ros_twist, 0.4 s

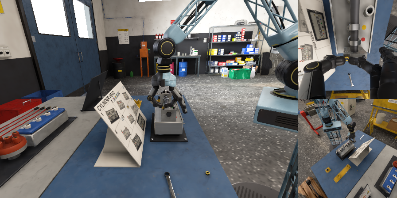R 536 359 175, 0 0 -100, -86 -50 0, 6, tips 0 -17 157, 30 100 173, 0 12 160, -30 100 173. Base. Camera 149 944 465, 60 -73 -33, -78 -62 -3

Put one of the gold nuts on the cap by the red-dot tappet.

twist: {linear: {x: 0.000, y: 0.003, z: -0.001}, angular: {x: 0.00, y: 0.00, z: -1.74}}
gripper: {position: 0.000}
thumb: {thumb_x: 0.000, thumb_y: 0.000, thumb_z: 0.000}
index: {index_x: 0.000, index_y: 0.004, index_z: -0.002}
middle: {middle_x: 0.000, middle_y: 0.000, middle_z: 0.000}
ring: {ring_x: 0.000, ring_y: 0.006, ring_z: -0.003}
cmd_vel: {linear: {x: 0.000, y: 0.000}, angular: {z: 0.000}}
